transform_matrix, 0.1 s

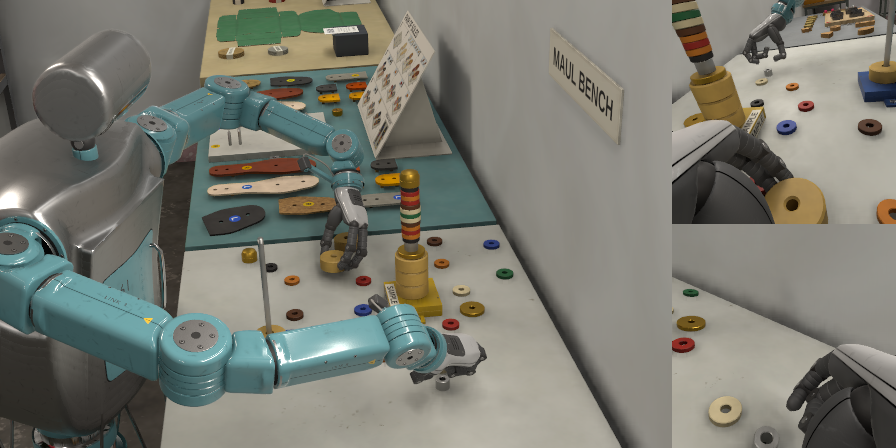R 675 -15 29, -23 44 -87, 87 49 2, 24, tips 16 20 106, 17 73 107, 6 43 74. L 418 336 35, -33 -37 -87, -75 66 0, 47, tips 15 -16 124, 21 -79 125, 4 -78 125. Base. Camera 844 -1277 902, -23 87 -43, 97 23 -5
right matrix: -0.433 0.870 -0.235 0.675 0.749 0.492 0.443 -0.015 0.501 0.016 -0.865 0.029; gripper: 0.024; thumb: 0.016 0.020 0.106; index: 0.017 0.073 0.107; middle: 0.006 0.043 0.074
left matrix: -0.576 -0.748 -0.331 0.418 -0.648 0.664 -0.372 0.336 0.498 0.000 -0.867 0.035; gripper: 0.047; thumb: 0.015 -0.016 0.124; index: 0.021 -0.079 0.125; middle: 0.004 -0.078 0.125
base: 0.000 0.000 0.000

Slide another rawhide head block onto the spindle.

right matrix: -0.433 0.870 -0.234 0.675 0.750 0.492 0.443 -0.015 0.501 0.016 -0.865 0.030; index: 0.016 0.074 0.107
left matrix: -0.577 -0.747 -0.330 0.418 -0.648 0.665 -0.372 0.309 0.498 0.000 -0.867 0.068; gripper: 0.032; thumb: 0.016 -0.034 0.121; index: 0.021 -0.066 0.123; middle: 0.004 -0.071 0.124
